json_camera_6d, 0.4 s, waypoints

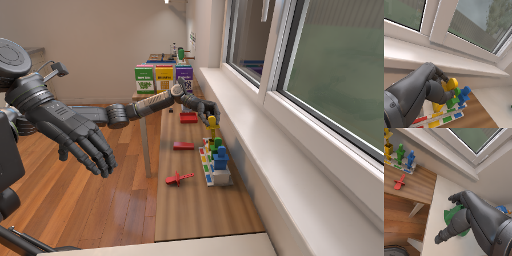R -227 70 434, -2 87 49, 98 12 -17, 96, tips 15 -12 123, 21 106 124, 4 106 125, -13 107 122, -28 104 102. L 77 -20 777, 16 81 -56, -98 19 0, 9, tips 16 -31 124, 15 -64 125, 7 -45 63, -10 -43 56, -22 -42 51. Camera 539, 2 -87 -49
{"right": {"position": [-0.227, 0.070, 0.434], "rotation": [0.212, -0.472, 0.856, 0.977, 0.123, -0.174], "gripper": 0.096, "thumb": [0.015, -0.012, 0.123], "index": [0.021, 0.106, 0.124], "middle": [0.004, 0.106, 0.125], "ring": [-0.013, 0.107, 0.122], "little": [-0.028, 0.104, 0.102]}, "left": {"position": [0.077, -0.020, 0.777], "rotation": [-0.102, -0.550, -0.829, -0.983, 0.186, -0.002], "gripper": 0.009, "thumb": [0.016, -0.031, 0.124], "index": [0.015, -0.064, 0.125], "middle": [0.007, -0.045, 0.063], "ring": [-0.010, -0.043, 0.056], "little": [-0.022, -0.042, 0.051]}}

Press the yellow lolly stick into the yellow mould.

{"right": {"position": [-0.226, 0.070, 0.434], "rotation": [0.212, -0.471, 0.856, 0.977, 0.123, -0.174], "gripper": 0.096, "thumb": [0.015, -0.012, 0.123], "index": [0.021, 0.106, 0.124], "middle": [0.004, 0.106, 0.125], "ring": [-0.013, 0.107, 0.122], "little": [-0.028, 0.104, 0.102]}, "left": {"position": [0.088, 0.019, 0.799], "rotation": [0.028, -0.567, -0.823, -0.996, 0.052, -0.070], "gripper": 0.000, "thumb": [0.016, -0.047, 0.119], "index": [0.018, -0.047, 0.120], "middle": [0.007, -0.045, 0.063], "ring": [-0.011, -0.044, 0.055], "little": [-0.021, -0.041, 0.051]}}
